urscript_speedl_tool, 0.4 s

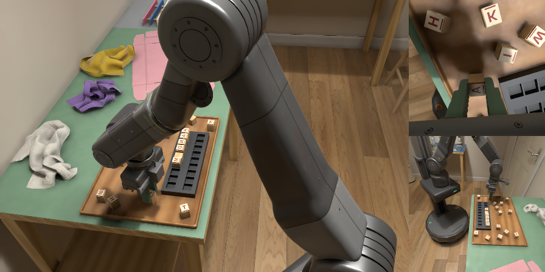R -170 704 543, 0 100 0, 40 0 91, 21. Base. Camera 1552, -4 69 72, 100 5 0

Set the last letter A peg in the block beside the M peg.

speedl(in_tool([-0.009, 0.056, -0.078, 0.00, 0.00, 0.72]), a=5)
rq_move(255)
set_base([0.000, 0.000, 0.000])
